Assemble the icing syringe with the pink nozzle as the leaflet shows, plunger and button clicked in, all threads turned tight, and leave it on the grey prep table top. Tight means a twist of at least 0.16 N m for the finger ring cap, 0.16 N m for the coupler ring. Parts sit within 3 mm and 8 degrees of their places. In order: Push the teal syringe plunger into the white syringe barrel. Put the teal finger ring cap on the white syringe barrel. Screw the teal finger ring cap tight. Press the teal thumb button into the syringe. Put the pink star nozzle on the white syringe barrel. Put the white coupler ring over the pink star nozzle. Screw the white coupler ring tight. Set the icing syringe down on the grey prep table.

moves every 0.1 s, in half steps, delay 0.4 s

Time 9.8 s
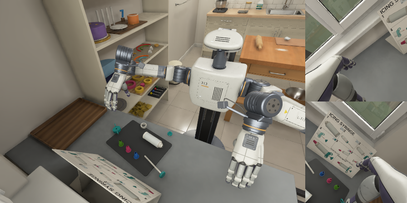C539 R455615392500600500451500413096t515488623i521606624m504606625r487607622l472604602e454616480 L560626314500600500549500587096t515512623i521394624m504394625r487393622l472396602e647615336

hold
R500498500 L500498500
R500492500e500492500 L500492500e500492500
R500484500e500484500 L500484500e500484500
R500476500e500476500 L500476500e500476500
R500470500e500470500 L500470500e500470500
R500462500e500462500 L500462500e500462500
R500454500e500456500 L500454500e500456500
R500448500e500452497 L500448500e497452500
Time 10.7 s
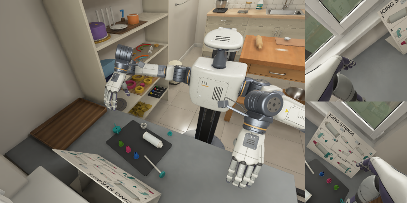C539 R455614392500600500451500413096t515488623i521606624m504606625r487607622l472604602e454614480 L560625314500600500549500587096t515512623i521394624m504394625r487393622l472396602e647614336

R500444500e500450497 L500444500e497448500
R500448500e500450497 L500448500e499450501
R500454500e500456500 L500454500e500454500
R500456500e500456500 L500456500e500456500
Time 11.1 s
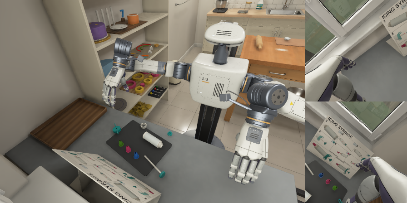C539 R455605392500600500451500413096t515488623i521606624m504606625r487607622l472604602e454605479 L560616314500600500549500587096t515512623i521394624m504394625r487393622l472396602e647604336

R500456500e500454500 L500454500e500454500
R500454500e500454500 L500454500e500454500
R500458500e500456500 L500458500e500456500
R500454500e500456500 L500456500e500456500
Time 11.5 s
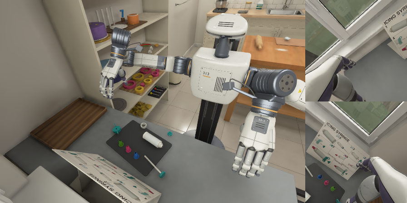C539 R455596392500600500451500413096t515488623i521606624m504606625r487607622l472604602e454597479 L560607314500600500549500587096t515512623i521394624m504394625r487393622l472396602e647597336

R500458500e500456500 L500458500e500458500
R500456500e500456500 L500456500e500456500
R500458500e499456501 L500458500e500458500
R500454500e500454500 L500454500e500454500
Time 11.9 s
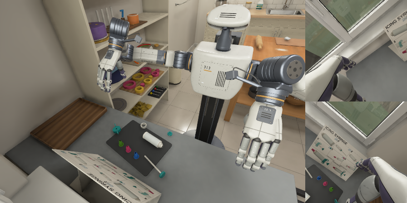C539 R455587392500600500451500413096t515488623i521606624m504606625r487607622l472604602e454588479 L560598314500600500549500587096t515512623i521394624m504394625r487393622l472396602e647587336

R500452500e500452500 L500452500e500452500
R500454500e500454500 L500452500e500452500
R500452500e500452500 L500452500e500452500
R500454500e500452500 L500454500e500454500
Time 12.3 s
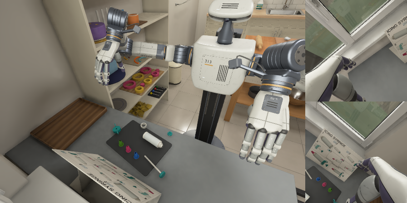C539 R455578392500600500451500413096t515488623i521606624m504606625r487607622l472604602e454580479 L560589314500600500549500587096t515512623i521394624m504394625r487393622l472396602e647579336

R500452500e500452500 L500454500e500454500
R500454500e500454500 L500456500e500454500
R500454500e500454500 L500454500e500454500
R500454500e500454500 L500452500e500454500
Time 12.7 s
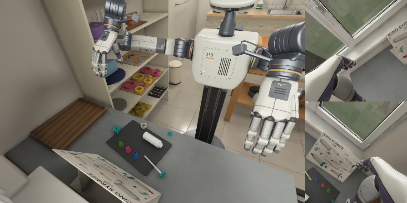C539 R455568392500600500451500413096t515488623i521606624m504606625r487607622l472604602e454568479 L560579314500600500549500587096t515512623i521394624m504394625r487393622l472396602e647567336

R500452500e500452500 L500450500e500452500
R500452500e500452500 L500452500e500452500
R500454500e500454500 L500456500e500452500
R500452500e500454500 L500454500e500452500
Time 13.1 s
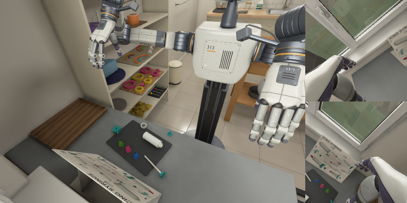C539 R455559392500600500451500413096t515488623i521606624m504606625r487607622l472604602e454559479 L560570314500600500549500587096t515512623i521394624m504394625r487393622l472396602e647558336

R500456500e500454500 L500454500e500454500
R500456500e500454500 L500454500e500454500
R500454500e500454500 L500454500e500454500
R500454500e500454500 L500454500e500454500
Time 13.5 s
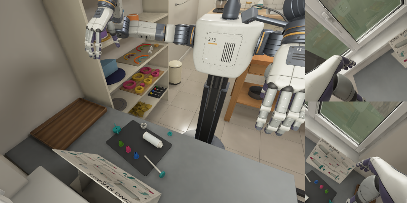C539 R455550392500600500451500413096t515488623i521606624m504606625r487607622l472604602e454552479 L560561314500600500549500587096t515512623i521394624m504394625r487393622l472396602e647551336

R500454500e500454500 L500454500e500454500
R500456500e500454503 L500456500e500456500
R500458500e500456503 L500460500e501456499
R500466500e500458506 L500466500e504460499
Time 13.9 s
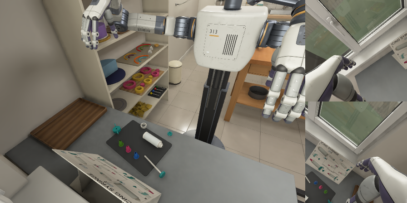C539 R455540392500600500451500413096t515488623i521606624m504606625r487607622l472604602e454540479 L560551314500600500549500587096t515512623i521394624m504394625r487393622l472396602e647539336

R500474500e500468506 L500474500e503468500
R500482500e500480503 L500482500e500480500
L500490500e500490500
hold
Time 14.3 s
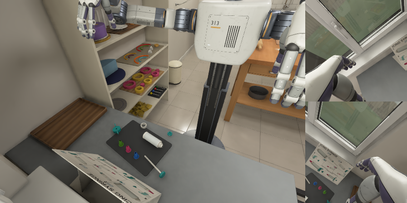C539 R455532392500600500451500413096t515488623i521606624m504606625r487607622l472604602e454531479 L560542314500600500549500587096t515512623i521394624m504394625r487393622l472396602e647531336

hold
R500498500
hold
hold
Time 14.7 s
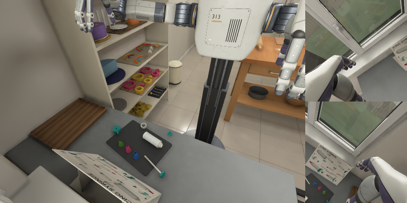C539 R455529392500600500451500413096t515488623i521606624m504606625r487607622l472604602e454529480 L560539314500600500549500587096t515512623i521394624m504394625r487393622l472396602e647528336

B500500498
B500500489
B500500474
B500500456
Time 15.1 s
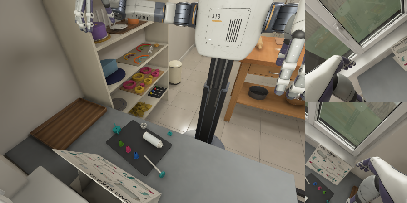C539 R455529392500600500451500413096t515488623i521606624m504606625r487607622l472604602e454529480 L560539314500600500549500587096t515512623i521394624m504394625r487393622l472396602e647528336

B500500442
B500500433
B500500430
B500500434
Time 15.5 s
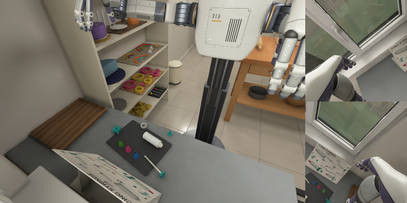C539 R453528398500600500447500415096t515488623i521606624m504606625r487607622l472604602e455529489 L554540315500600500553500585096t515512623i521394624m504394625r487393622l472396602e639528332

B500500443
B500501455
B500501473
hold
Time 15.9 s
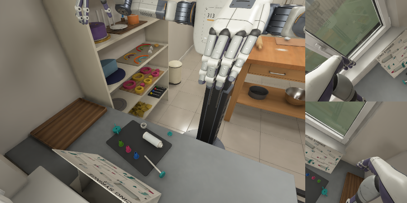C539 R442529428500600500432500427096t515488623i521606624m504606625r487607622l472604602e463529516 L526539326500600500568500573096t515512623i521394624m504394625r487393622l472396602e613528327

hold
hold
hold
hold
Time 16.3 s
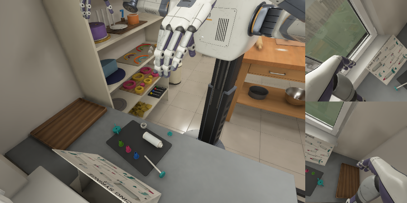C539 R440529445500600499424500435096t515488623i521606624m504606625r487607622l472604602e469529527 L511539335500600500576500565096t515512623i521394624m504394625r487393622l472396602e601528325

hold
hold
Li501500500r500505501
Lm501500500r500528499l501515506
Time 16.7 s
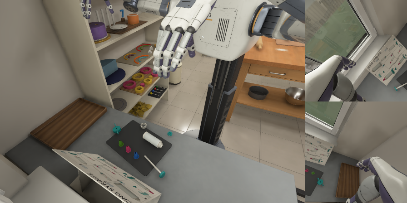C539 R440528444500600500424500435096t515488623i521606624m504606625r487607622l472604602e468529527 L512539334500600500576500565096t515512623i521394624m504394625r487393622l472396602e601528325

Li502500500m502500500r501560478l505546502
Lr502560452l507564478
Lr503536447l506549454
Lr502509465l503521458
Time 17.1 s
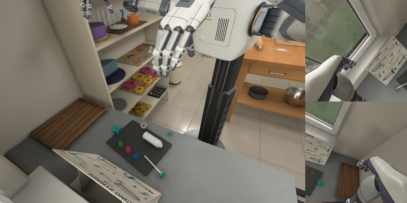C539 R440528444500600500424500435096t515488623i521606624m504606625r487607622l472604602e468529527 L512539334500600500576500565096t515512623i521394624m504394625r488396622l472396602e601528325

Li501500500l500502477
Ll500499493
Lr500500499l500499497
Ri501500500r500495501 Ll501500498
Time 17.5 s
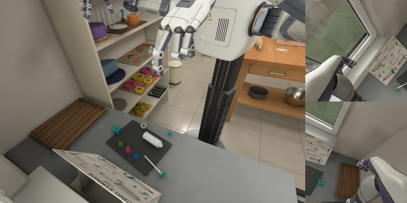C539 R440528444500600500424500435096t515488623i521606624m504606625r487607622l472604602e468529527 L512539334500600500576500565096t515512623i523394624m506394625r490460573l478463574e601528325

Rm501500500r500472499l501485506 Ll501499499
Ri502500500m502500500r501440477l505454502
Rr502440452l507436478
Rr504464447l506451454
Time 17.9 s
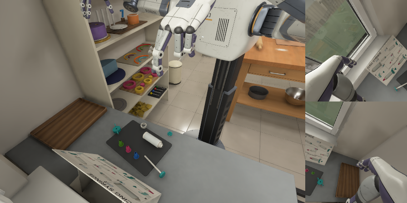C539 R440528444500600500424500435096t515488623i521606624m504606625r487606622l472604602e468529527 L512539334500600500576500565096t515512623i524395624m506394625r490460567l478461560e601528325

Rl504479458
Rl501499476
hold
Rr500500499
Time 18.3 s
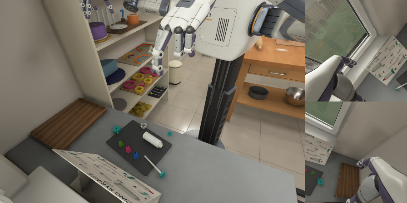C539 R440528444500600500424500435096t515488623i523606624m506606625r490540580l478540585e468529527 L512539334500600500576500565096t515512623i524395624m506394625r490460566l479461560e601528325

R503504494497500497500l501500498
R508512485495500491500
R517522474491498484500
R526530460485498475500
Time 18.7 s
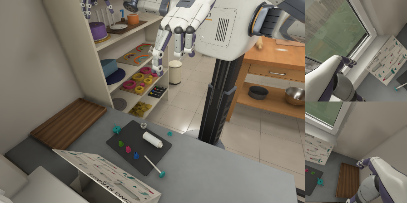C539 R440528444500600500424500435096t515488623i523606624m506606625r490540567l478539561e468529527 L512539334500600500576500565096t515512623i524395624m506394625r490460566l479461560e601528325

R535538449480500467500e497510497
R543542441475502458500
R554544434472506447500
R564544430470510435500e495526494
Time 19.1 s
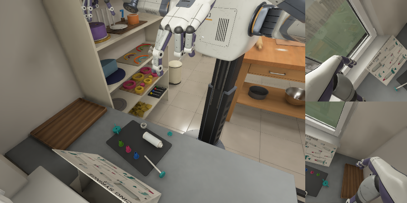C539 R443532439510599494425503434096t515488623i523606624m506606625r490540566l479539560e468530526 L512539334500600500576500565096t515512623i524395624m506394625r490460566l479461560e601528325

R571540426469514422500e496526496
R572532428471518413500e499526501
R569524428473526400500
R561514430478532387500
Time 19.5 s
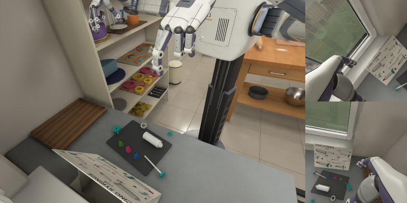C539 R455540426542587476426518435096t515488623i523606624m506606625r490540566l479539560e467534525 L512539334500600500576500565096t515512623i524395624m506394625r490460566l479461560e601528325

R542510434482540378500
R521508437490544368500e500538500
R494512443497548361500
R468524448504552354500
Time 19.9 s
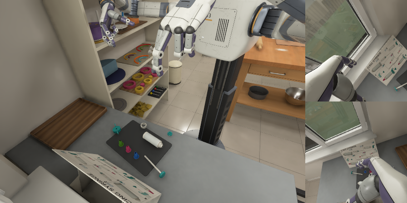C539 R469543412576548457436547439096t515488623i523606624m506606625r490540566l479539560e466538525 L512539334500600500576500565096t515512623i524395624m506394625r490460566l479461560e601528325

R445542450513554349500
R427562453517554345500e502540493
R419588460522554344500e500534489
R418620470526556343500
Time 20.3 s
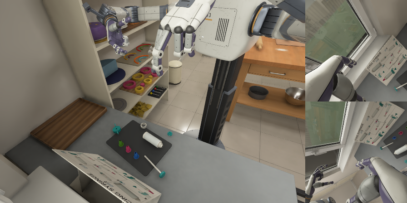C539 R471542399568474432481584449096t515488623i523606624m506606625r490540566l479539560e466546524 L512539334500600500576500565096t515512623i524395624m506394625r490460566l479461560e601528325

R428650484529556348500
R443674501531556351500
R467694517533556356500
R490700531534556363500
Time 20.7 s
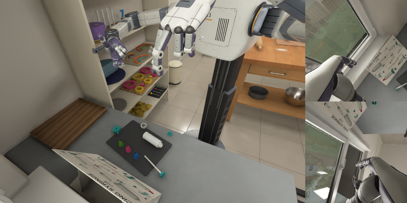C539 R452559389480455413560564453096t515488623i523606624m506606625r490540566l479539559e467556522 L512539334500600500576500565096t515512623i524395624m506394625r490460566l479461560e601528325

R518698543535556373500
R538688552536556383500
R557672559537554392500
R567650563536550404500
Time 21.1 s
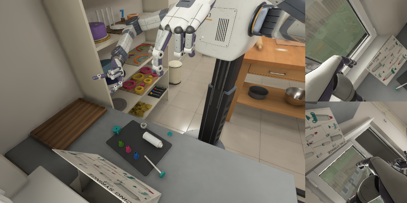C539 R442598392433522429574505433096t515488623i523606624m506606625r490540566l479539559e468564520 L512539334500600500576500565096t515512623i524395624m506394625r490460566l479461560e601528325

R572628564536546415500
R574608560534542428500
R570586552531536442500
R561566545526528451500
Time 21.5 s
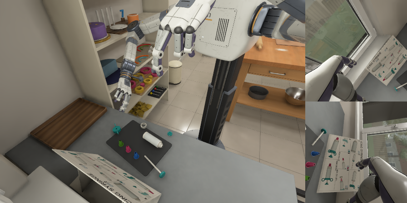C539 R450631403449576460541482411096t515488623i523606624m506606625r490540566l479539559e469569519 L512539334500600500576500565096t515512623i524395624m506394625r490460566l479461560e601528325

R548546534521522464500
R534530525515516475500
R521516514509508486500
R508506506
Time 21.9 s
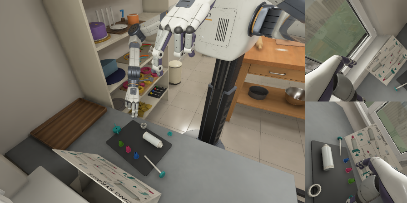C539 R467654417488599492505493400096t515488623i523606624m506606625r490540566l479539559e471574519 L512539334500600500576500565096t515512623i524395624m506394625r490460566l479461560e601528325

hold
hold
R499506499500502500500t500501500i501499500m500499500
R499542496497512500500t500512501i501485501m500488500
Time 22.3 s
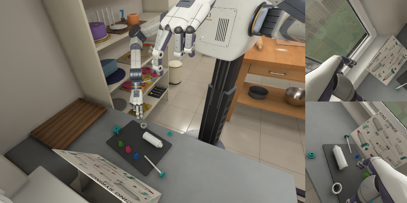C539 R473659420500600500498500400096t515488623i523606624m506606625r490540566l479539559e471575519 L512539334500600500576500565096t515512623i524395624m506394625r490460566l479461560e601528325

R500582494497522500500
R503602497500520500500t500514501i500487500m500488500
R501590499t500510500i500488500m500488500
R501558501501504501500t500509500i500495500m500488500
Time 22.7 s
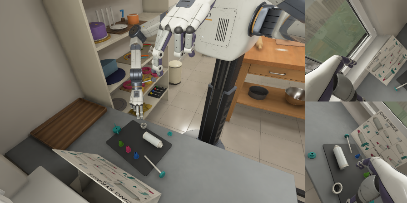C539 R473661420500600500495500400096t515490623i524602625m506604625r490540566l479539559e472577518 L512539334500600500576500565096t515512623i524395624m506394625r490460566l479461560e601528325

R501524501t500509500i500494500m500490500
Rt500504500i500497500
R500500500t500499500i500499500m501500500
Rt500507500i499496500m500496499r500500499
